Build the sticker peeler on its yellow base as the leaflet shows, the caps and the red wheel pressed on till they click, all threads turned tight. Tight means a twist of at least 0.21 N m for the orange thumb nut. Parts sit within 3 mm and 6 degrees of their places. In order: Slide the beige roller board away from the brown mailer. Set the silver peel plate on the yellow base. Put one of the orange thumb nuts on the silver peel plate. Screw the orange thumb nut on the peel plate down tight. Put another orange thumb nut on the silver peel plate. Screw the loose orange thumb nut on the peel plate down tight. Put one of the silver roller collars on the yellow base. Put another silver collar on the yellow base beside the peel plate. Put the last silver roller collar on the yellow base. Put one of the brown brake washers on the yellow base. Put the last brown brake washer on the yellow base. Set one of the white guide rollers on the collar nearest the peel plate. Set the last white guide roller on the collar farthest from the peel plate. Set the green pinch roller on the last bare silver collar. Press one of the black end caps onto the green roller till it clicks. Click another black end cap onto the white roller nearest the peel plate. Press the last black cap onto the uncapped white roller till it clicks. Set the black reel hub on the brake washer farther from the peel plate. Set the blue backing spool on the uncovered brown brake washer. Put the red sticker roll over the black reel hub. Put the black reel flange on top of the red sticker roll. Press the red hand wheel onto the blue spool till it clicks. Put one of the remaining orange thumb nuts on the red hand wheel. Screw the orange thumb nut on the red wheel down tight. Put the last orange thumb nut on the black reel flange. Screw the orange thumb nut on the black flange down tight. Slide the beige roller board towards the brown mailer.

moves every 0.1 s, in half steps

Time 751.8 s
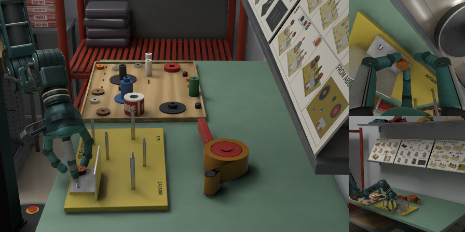C526 R443663512514599497474507596035t500475653i522513652m477513653e401634583

R530500498
R515500533m502499499
R489498535m502499500
R469498519
R461502525
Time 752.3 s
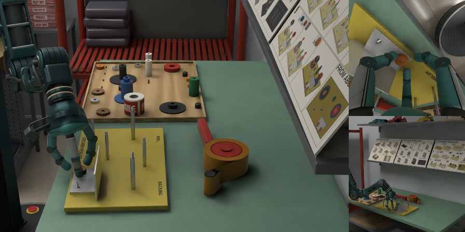C526 R444663515515599496474508596038t500469654i522513652m478513653e401635586

R464502538t500507497
R470502515t500510497
R484502479t500513496
R513498462t500506498
R538500469t500499500
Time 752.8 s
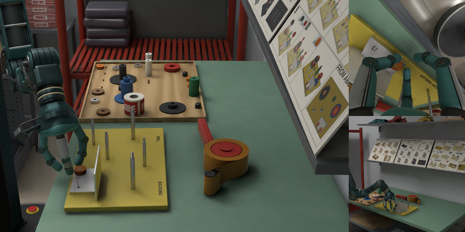C526 R441663514515599496474507596032t500478651i522513652m478513653e399636586

R541502471t500497501
R530500475
R516498493
R507500511m503498499
R500502516
